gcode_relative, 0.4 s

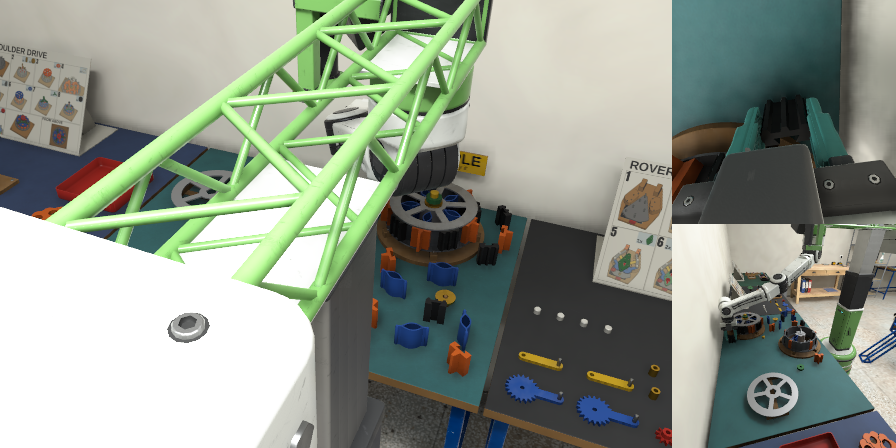R 914 223 43, 0 0 -100, 100 4 0, 45. Base. Camera -443 -203 984, 73 31 -60, 39 -92 0

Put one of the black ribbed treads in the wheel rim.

G91 G1 X-38.3 Y21.2 Z59.2 A-0.1 B0.0 C-1.8 S33.1
